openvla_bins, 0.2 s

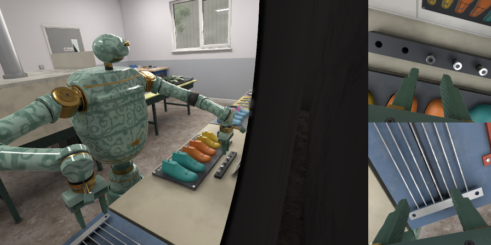R -286 299 608, 6 93 36, -65 31 -69, 60. L 228 155 1057, 5 93 37, -52 34 -78, 32. Base. Camera 625, -6 -93 -37

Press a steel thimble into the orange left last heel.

128 128 128 128 128 128 138 128 129 128 128 128 128 75 128 128 128
